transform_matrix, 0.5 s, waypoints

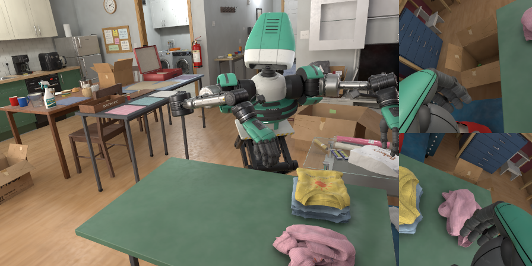R 619 -166 213, 0 1 -100, 82 58 0, 42, tips 15 18 125, 21 75 125, 4 75 125, -13 76 121, -27 78 109. L 629 238 209, 0 0 -100, -100 8 0, 41, tips 15 -19 125, 21 -75 126, 4 -75 125, -13 -76 121, -28 -77 109. Base. Camera 1443 -397 628, -94 3 -34, 6 99 -9
right matrix: -0.575 0.818 -0.003 0.619 0.818 0.575 0.005 -0.166 0.006 0.001 -1.000 0.213; gripper: 0.042; thumb: 0.015 0.018 0.125; index: 0.021 0.075 0.125; middle: 0.004 0.075 0.125; ring: -0.013 0.076 0.121; little: -0.027 0.078 0.109
left matrix: -0.081 -0.997 -0.001 0.629 -0.997 0.081 0.000 0.238 0.000 0.000 -1.000 0.209; gripper: 0.041; thumb: 0.015 -0.019 0.125; index: 0.021 -0.075 0.126; middle: 0.004 -0.075 0.125; ring: -0.013 -0.076 0.121; little: -0.028 -0.077 0.109
base: 0.000 0.000 0.000

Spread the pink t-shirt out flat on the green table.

right matrix: -0.576 0.818 0.001 0.618 0.818 0.576 0.005 -0.166 0.003 0.004 -1.000 0.213; gripper: 0.041; thumb: 0.015 0.018 0.124; index: 0.021 0.074 0.125
left matrix: -0.083 -0.997 0.001 0.629 -0.997 0.083 0.000 0.237 0.000 -0.001 -1.000 0.209
base: -0.004 -0.020 -0.164
